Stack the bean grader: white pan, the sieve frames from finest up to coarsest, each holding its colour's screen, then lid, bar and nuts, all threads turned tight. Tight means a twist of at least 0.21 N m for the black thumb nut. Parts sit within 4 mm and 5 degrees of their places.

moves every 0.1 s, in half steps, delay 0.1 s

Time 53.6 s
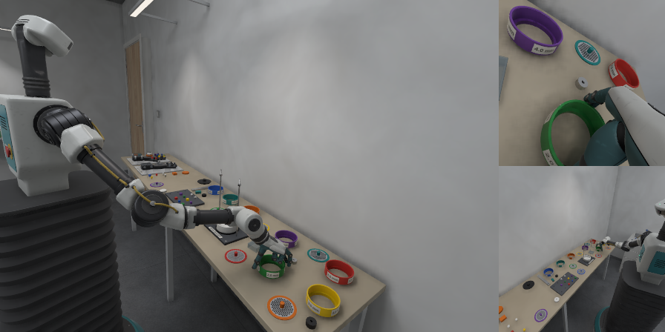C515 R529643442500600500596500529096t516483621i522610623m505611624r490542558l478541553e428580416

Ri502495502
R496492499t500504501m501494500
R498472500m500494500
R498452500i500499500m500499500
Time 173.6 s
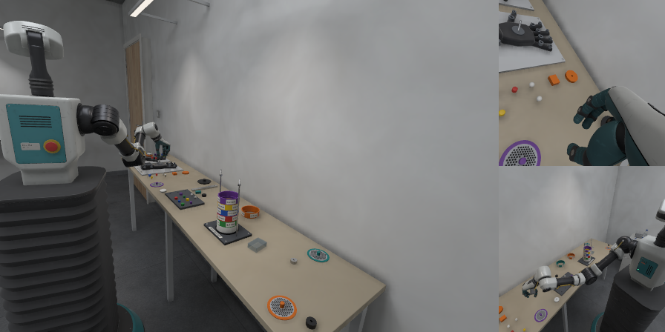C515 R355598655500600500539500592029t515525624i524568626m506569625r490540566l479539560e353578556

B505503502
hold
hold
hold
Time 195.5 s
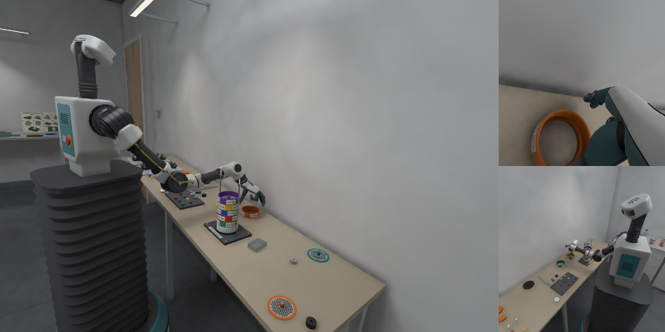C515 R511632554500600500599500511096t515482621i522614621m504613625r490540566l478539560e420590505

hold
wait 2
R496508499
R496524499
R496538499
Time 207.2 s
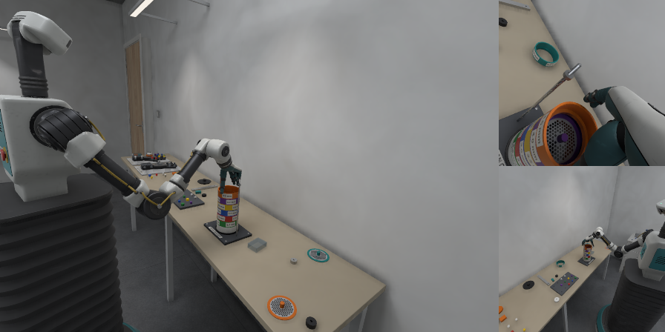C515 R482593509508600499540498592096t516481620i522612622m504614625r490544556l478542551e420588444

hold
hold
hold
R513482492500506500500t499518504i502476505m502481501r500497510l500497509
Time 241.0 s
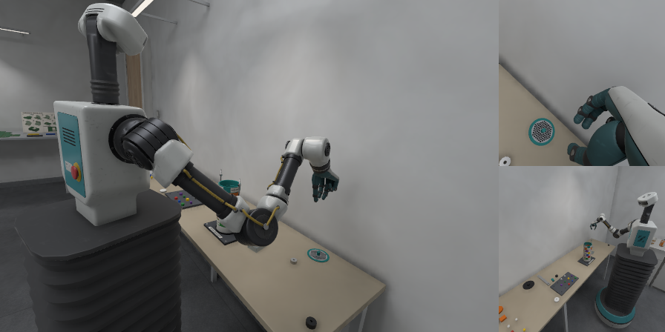C515 R568578457501600500568500574028t515526624i523568625m506568625r490540566l479539560e506578394

hold
hold
hold
hold
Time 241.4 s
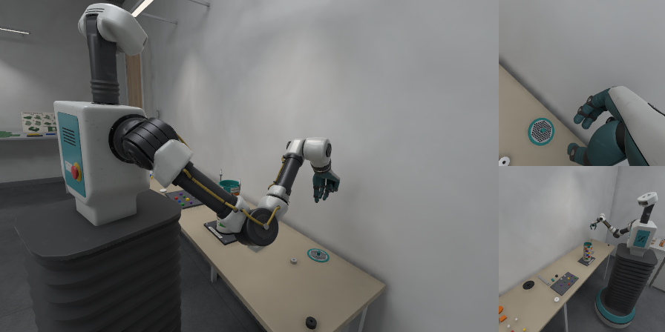C515 R569579456500600500568500574028t515526624i523568625m506568625r490540566l479539560e506577394

R501518506500502500500
R510546512500506500500
R517576521500508500500
R521592525500510500500
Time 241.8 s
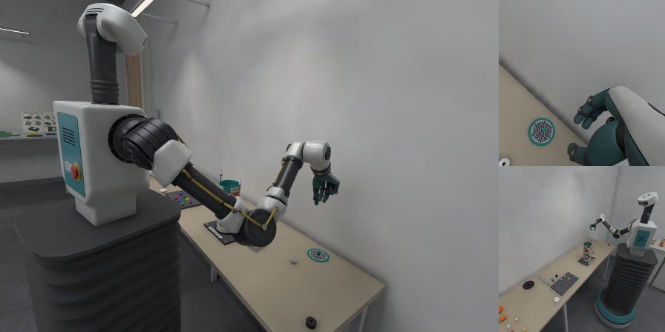C515 R571585458500600500570500572028t515526624i523568625m506568625r490540566l479539560e503581396

R522600527500512500500
R522602527500512498500
R522604527500510498500
R523604526500510498500
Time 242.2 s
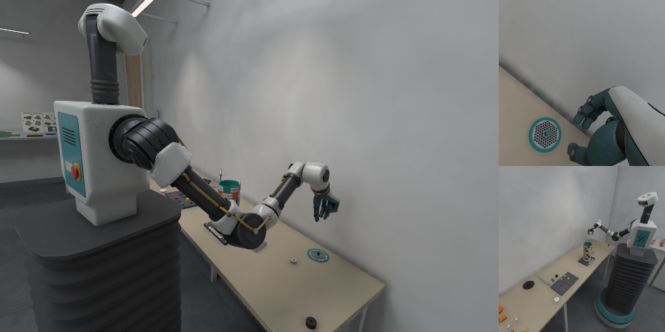C515 R575604463499600500574500567028t515526624i523568625m506568625r490540566l479539560e498585402

R523600526500512498500
R521600525500512498500
R512580518
R505560509500504498500
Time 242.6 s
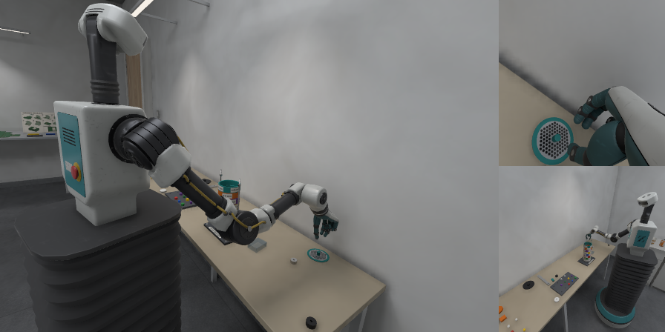C515 R581629469499600500580501561028t515526624i523568625m506568625r490540566l479539560e494586412

R502528502
R498508502
R498496500
hold
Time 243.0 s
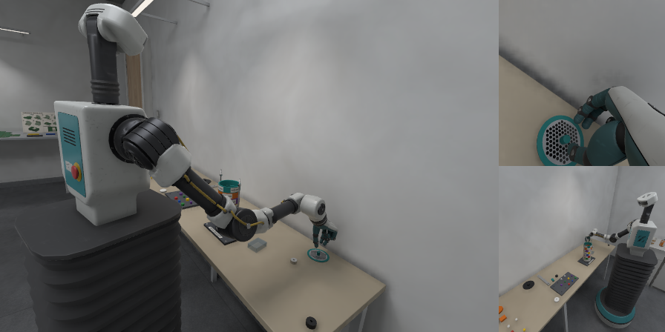C515 R581635470500600500580500560028t515526624i523568625m506568625r490540566l479539560e494586413

hold
hold
hold
R498494500
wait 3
R498508500
R498522498
R498536498
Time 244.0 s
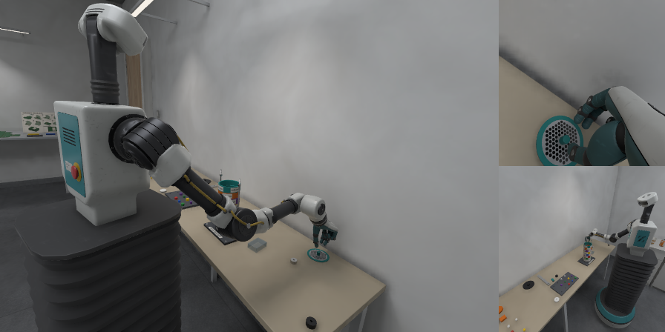C515 R582635470500600500580500560028t515526624i523568625m506568625r490540566l479539560e494586414

R498538500
R498532500
R496520499
R496508499
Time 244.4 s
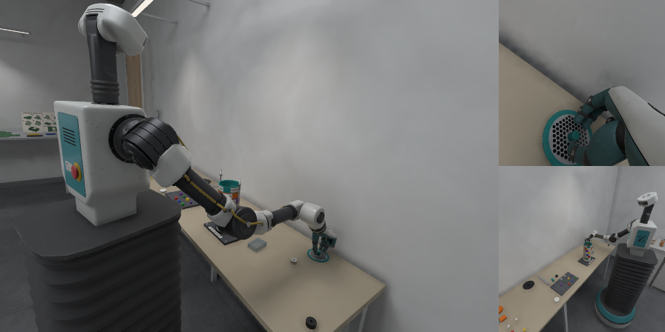C515 R582644470500600500580500560028t515526624i523568625m506568625r490540566l479539560e494585415

hold
hold
Rt500504500i500495500m500495500
hold
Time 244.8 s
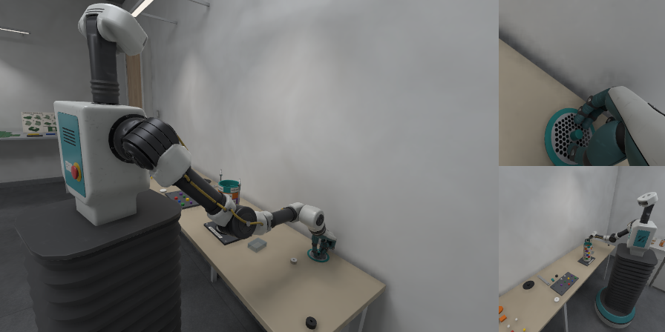C515 R582645470500600500580500560028t515526624i523568625m506568625r490540566l479539560e493585416

Rt500504500i500495500m500495500
Rt500504500i500495500m500495500
Ri500495500m500495500
Rt500503500i500495500m500495500
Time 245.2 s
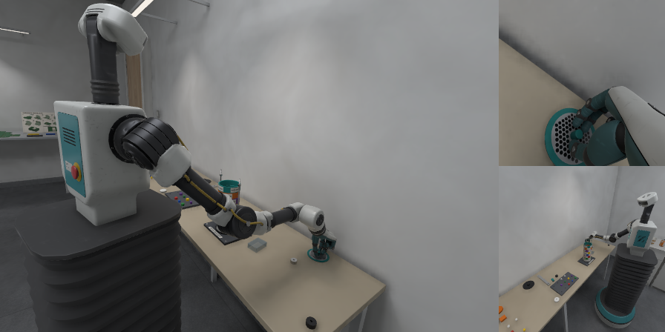C515 R582645470500600500580500560016t515531624i524561625m506561625r490540566l479539560e493585416

Rt500504500i500495500m500495500
Rt500504500i500495500m500495500
Rt500502500i500494500m500495500
Ri500498499m500499499
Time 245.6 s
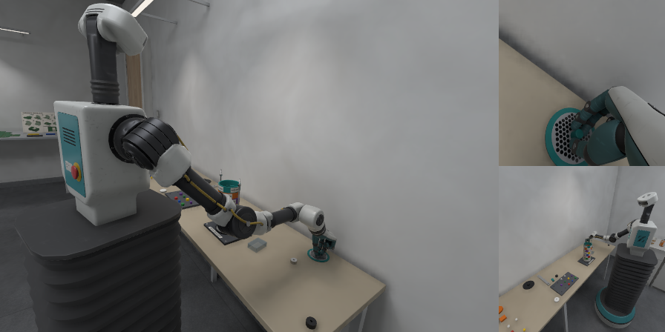C515 R582645470500600500580500560008t515533625i524556626m506556626r490540566l479539560e493585416

Rt501507498i499497498m500498498r500500499l500500499
Rt501512496i499496498m500496497r500500497l501500497
Rt501513496i499495498m500495498
Ri499494498r500500497l501501497
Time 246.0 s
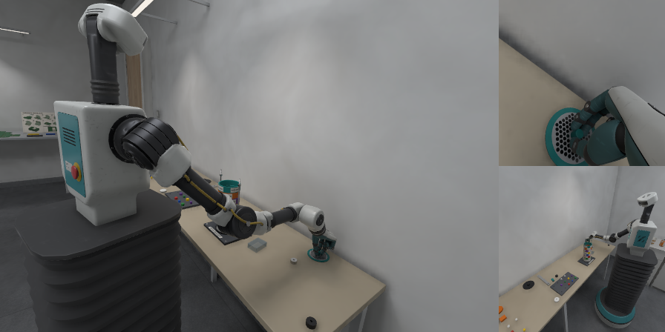C515 R582645470500600500580500560006t515535624i524556626m507556625r490540564l479539557e493585416

R498490500i498493498m499494498r500500497l501500497
R498470500l500500498
R496448499m499494497r500500497l500500498
R496418499
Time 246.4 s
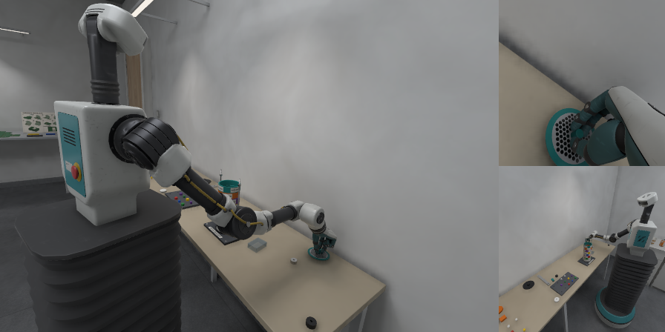C515 R582640470500600500580500560006t515535624i524555626m506555625r490540560l479539554e493586414

R496396501r500501497l500501498
R496384501500498500500
R491384505500496500500
R491384505500494500500r500501498l500501499
